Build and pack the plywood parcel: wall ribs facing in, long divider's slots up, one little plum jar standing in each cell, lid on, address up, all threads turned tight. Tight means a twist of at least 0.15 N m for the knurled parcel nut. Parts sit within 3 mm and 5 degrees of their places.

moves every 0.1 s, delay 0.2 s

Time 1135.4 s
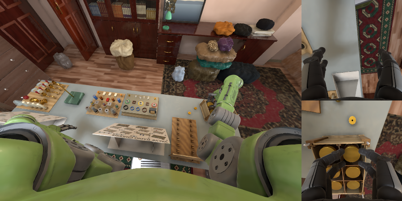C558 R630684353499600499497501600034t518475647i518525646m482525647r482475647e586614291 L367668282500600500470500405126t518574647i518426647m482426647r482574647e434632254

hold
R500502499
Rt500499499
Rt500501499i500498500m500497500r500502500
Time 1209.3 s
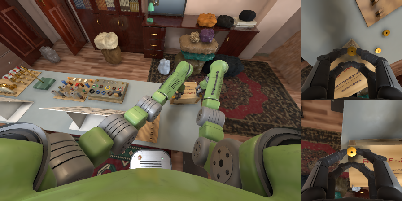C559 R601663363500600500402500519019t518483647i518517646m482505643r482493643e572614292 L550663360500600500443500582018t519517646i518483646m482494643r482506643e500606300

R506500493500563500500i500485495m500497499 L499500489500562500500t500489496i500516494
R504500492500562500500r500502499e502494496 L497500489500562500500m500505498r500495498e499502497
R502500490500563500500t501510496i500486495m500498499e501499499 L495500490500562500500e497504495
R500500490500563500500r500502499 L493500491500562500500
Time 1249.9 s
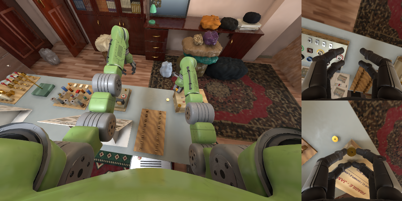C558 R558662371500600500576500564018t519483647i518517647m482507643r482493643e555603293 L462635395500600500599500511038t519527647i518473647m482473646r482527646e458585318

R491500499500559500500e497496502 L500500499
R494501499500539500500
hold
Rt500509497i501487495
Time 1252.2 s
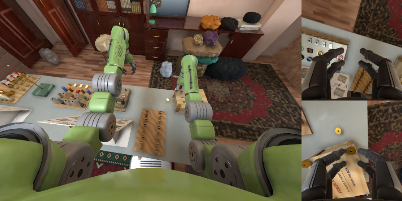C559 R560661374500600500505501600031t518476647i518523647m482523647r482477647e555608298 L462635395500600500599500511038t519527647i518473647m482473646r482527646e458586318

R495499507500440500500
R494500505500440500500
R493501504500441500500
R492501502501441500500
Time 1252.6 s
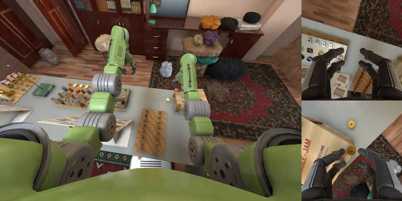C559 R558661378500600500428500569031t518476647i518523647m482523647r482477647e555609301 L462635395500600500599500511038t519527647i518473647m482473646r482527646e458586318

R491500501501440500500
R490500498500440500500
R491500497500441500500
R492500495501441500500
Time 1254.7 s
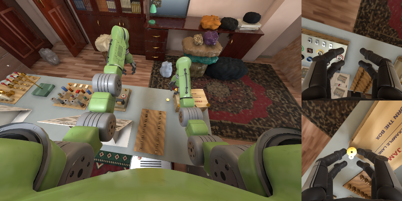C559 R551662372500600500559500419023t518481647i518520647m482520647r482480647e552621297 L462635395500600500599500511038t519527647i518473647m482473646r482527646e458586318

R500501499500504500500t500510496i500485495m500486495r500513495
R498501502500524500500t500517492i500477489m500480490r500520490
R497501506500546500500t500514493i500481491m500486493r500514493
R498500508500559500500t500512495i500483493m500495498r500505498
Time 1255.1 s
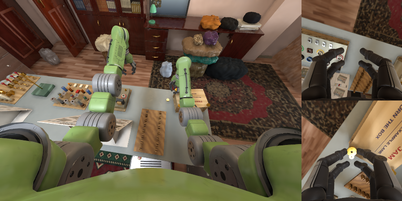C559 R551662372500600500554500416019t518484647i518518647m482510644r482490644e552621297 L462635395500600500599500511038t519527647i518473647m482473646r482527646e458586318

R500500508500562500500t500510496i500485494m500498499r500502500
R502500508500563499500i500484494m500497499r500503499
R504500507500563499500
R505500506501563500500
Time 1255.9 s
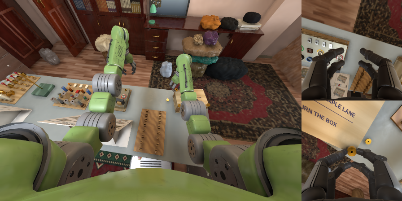C559 R554663379500600500405500470018t518484646i518518646m482506642r482493642e553611302 L462635395500600500599500511038t519527647i518473647m482473646r482527646e458586318

R509500497500563500500i500485495m500497499r500503499
R508500495500563500500i500486495
R507500493500563500500
R505500492500563500500
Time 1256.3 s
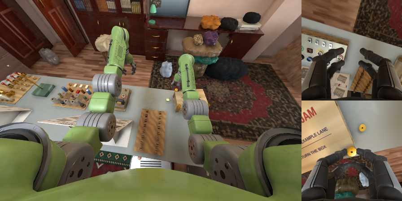C559 R558663378500600500417500556018t518483647i518517646m482507642r482493642e555609301 L462635395500600500599500511038t519527647i518473647m482473646r482527646e458586318

R504500491500563500500
R502500490500563500500
R500500490500563500500
R497500490500563500500e499495494
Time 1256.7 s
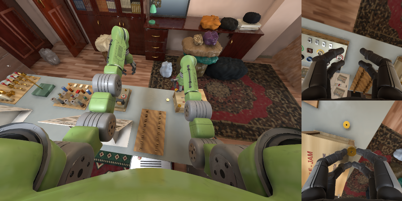C559 R559663375500600500491500600018t518483647i518517646m482507642r482493642e555606297 L462635395500600500599500511038t519527647i518473647m482473646r482527646e458586318

R495500491500563500500
R494500492500563500500
R493500493500563500500e497495497
R491500495500564500500e497497499
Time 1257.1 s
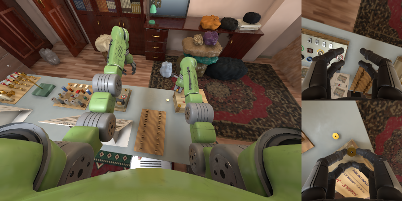C559 R558663371500600500572500569018t518483647i518517646m482507642r482493642e555604293 L462635395500600500599500511038t519527647i518473647m482473646r482527646e458586318

R490500497500563500500e496499501
R490500499500563500500i499487495m500498499r500502499e496495503 Le500498502
R491500500500559500500e497495504
R494500501500539500500e498497504
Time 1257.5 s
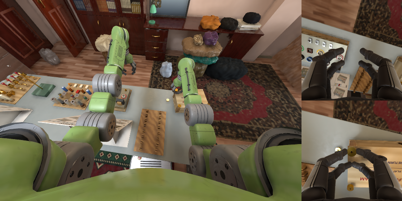C559 R554663370500600500599500487018t518484646i518518646m482507643r482493642e553604292 L462636395500600500599500511038t519527647i518473647m482473646r482527646e458586318

Re499499503
R500500499
hold
Rt500507497i499489496r500501499
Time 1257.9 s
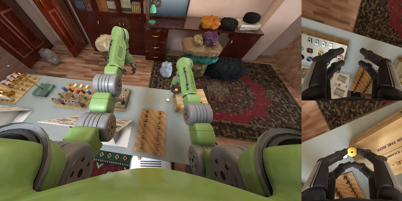C559 R553663370500600500589500454018t518484646i518518646m482507643r482493642e553603293 L462636395500600500599500511038t519527647i518473647m482473646r482527646e458586318

R500500499500498500500t500502499i500496499m500499500r500501500
R501500498500496500500t500499500i500501500m500501500r500499500
R501499498500491500500t500499500i500501500m500502500r500499500
R502498498500485500500t500499500i500502500m500502500r500498500
R505498498500468500500t500498500i500502500m500503500r500497500
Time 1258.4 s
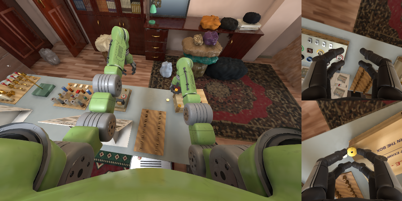C559 R553663370500600500590500457021t518483647i518519647m482507643r482493643e553603293 L462635395500600500599500511038t519527647i518473647m482473646r482527646e458586318

R508498498501452500500t500495500i500505500m500508501r500492501
R509499499500443500500m500511503r500490503
R508500501500441500500i500502500m500510503r500490503
R508500503500440500500m500508503r500492503e503509508 Le500496502
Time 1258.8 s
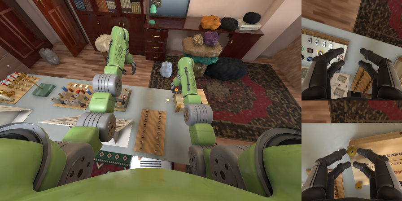C559 R556662370500600500600500508029t518478647i518523647m482513643r482487643e554605292 L462636395500600500599500511038t519527647i518473647m482473646r482527646e458586318

R507500504500440500500i500499500
R506501505500441500500r500497501
R504499507500441500500m500502500
R502501507500441500500
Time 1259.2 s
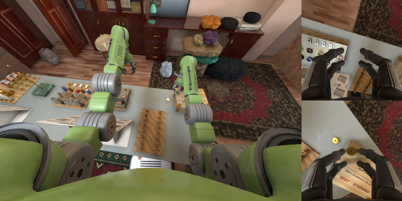C559 R559660372500600500560500580032t518477647i518524647m482522647r482478646e555607295 L462634395500600500599500511038t519527647i518473647m482473646r482527646e458584318

R501500508500441500500r500499500
R499501508500441500500
R496500507500441500500
R494500506501440500500
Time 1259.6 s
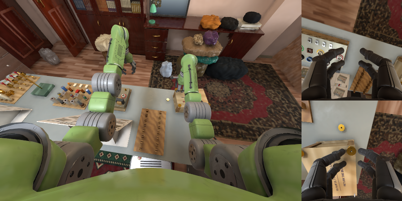C559 R559660375500600500490500600031t518477647i518524647m482523647r482477647e555609298 L462634395500600500599500511038t519527647i518473647m482473646r482527646e458584318

R493500505501440500500
R493501504500441500500
R492500502500441500500
R491500500500441500500
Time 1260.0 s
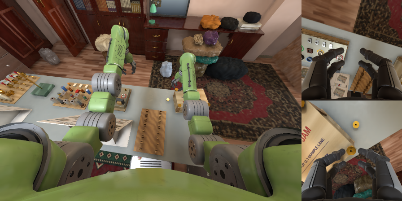C559 R557661378500600500413500549031t518477647i518524647m482524647r482477647e554611302 L462634395500600500599500511038t519527647i518473647m482473646r482527646e458584318

R490500498500441500500
R491501496500441500500
R492501495500441500500
R493501493500441500500
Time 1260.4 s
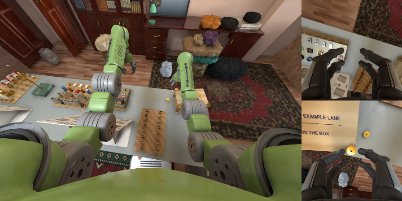C559 R553660379500600500405500468031t518477647i518524647m482524647r482477647e553613302 L462634395500600500599500511038t519527647i518473647m482473646r482527646e458584318

R495500492500441500500
R496501490500440500500
R498501490500441500500
R500503490500441500500
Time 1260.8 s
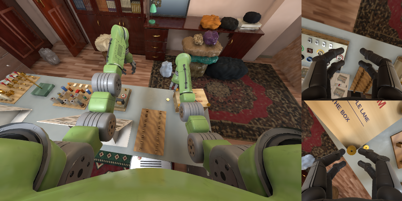C559 R551661377500600500451500413031t518477647i518524647m482524647r482477647e552616301 L462634395500600500599500511038t519527647i518473647m482473646r482527646e458584318

R501504491500445500500
R501504493500464500500
hold
hold
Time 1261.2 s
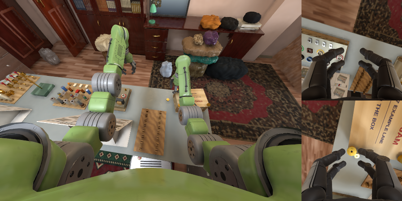C559 R551661373500600500532500405031t518477647i518524647m482524647r482477647e552620298 L462634395500600500599500511038t519527647i518473647m482473646r482527646e458584318

hold
R500500500500501500500t500505500i500495500m500495500r500505500
R500500499500502500500
R500501499t500505500i500495500m500495500r500505500
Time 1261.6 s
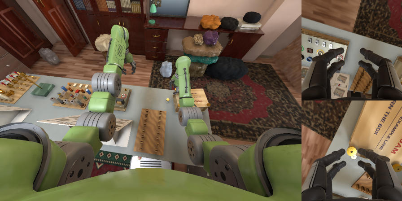C559 R551662372500600500543500410031t518477647i518523647m482524647r482477647e552621297 L462634395500600500599500511038t519527647i518473647m482473646r482527646e458584318

Rt500505500i500494500m500495500r500505500
Rt500501500i500498500m500499500r500501500
R500500499500504500500t500509497i500487495m500488496r500512496
R500501502500524500500t500516493i500476489m500479490r500522490
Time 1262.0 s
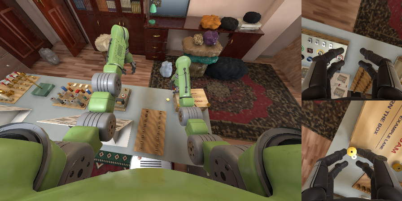C559 R551662373500600500542500409021t518482647i518519647m482517647r482483647e552621298 L462634395500600500599500511038t519527647i518473647m482473646r482527646e458584318

R499501506500546500500t500518492i500475488m500478490r500522490
R500500508500558500500i500477490m500487494r500513494
R502500508500561500500t501515494i500479492m500491497r500508497
R504500508500562500500i500481492m500493497r500507497
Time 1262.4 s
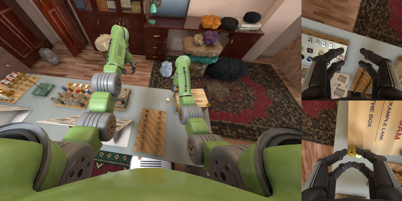C559 R551662375500600500489500401018t518484646i518517646m482506642r482495642e552618299 L462634395500600500599500511038t519527647i518473647m482473646r482527646e458584318

R505500507501563500500t501513495i500482493m500494498r500506498
R507500505501563500500t500512496i500483494m500495498r500505498
R508500503500563500500t500511496i500484494m500496498r500504498e504491505
R509500501500562500500t500511496i500485495m500497499r500503499
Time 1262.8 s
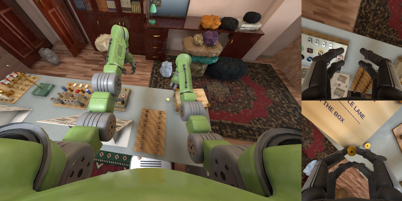C559 R553662378500600500416500446018t518483647i518517646m482506643r482494643e553613301 L462634395500600500599500511038t519527647i518473647m482473646r482527646e458584318

R509500499500563500500t500510496i500486495m500498499r500502499
R509500497500562500500i500487496m500499500
R508500495500562500500t500509497i500488496r500501500
R507500493500563500500m500499500
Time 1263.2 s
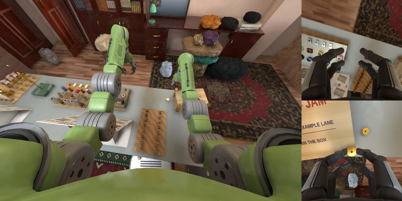C559 R556662378500600500405500531018t518483647i518517647m482507643r482493643e554610301 L462634395500600500599500511038t519527647i518473647m482473646r482527646e458584318

R506501492500563500500m500500499
R504501491500562500500t501508497i500489497r500500499e502495495
R502500490500562500500i500490497m500501500r500499500
R500501490500563500500
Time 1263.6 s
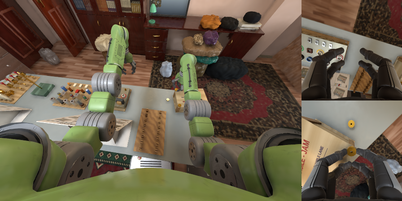C559 R559662376500600500455500589019t518483647i518517647m482507643r482493644e555607299 L462634395500600500599500511038t519527647i518473647m482473646r482527646e458584318

R498501490500563500500i500489496m500499500r500501500
R496500490500563500500
R494501491500563500500
R492501493500563500500e497493497
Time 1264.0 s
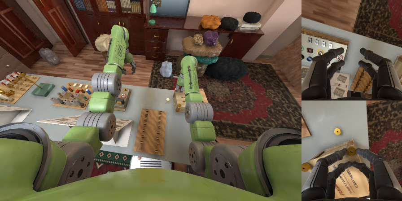C558 R559662373500600500541500591019t519483647i518517647m482508643r482493644e555606296 L462634395500600500599500511038t519527647i518473647m482473646r482527646e458584319

R491500495500562500500e497494499 Le500498502
R491500497500562500500e497497501
R490501498500563500500e497496502 Le500499502
R490501501500563500500e497498504
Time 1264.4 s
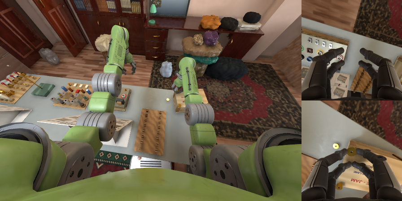C558 R556663370500600500599500515019t519483647i518517647m482508643r482493644e554603292 L462635395500600500599500511038t519527647i518473647m482473646r482527646e458585319

R492500502500559500500e497494506 Le500499502
R495500501500538500500
R498500500
hold
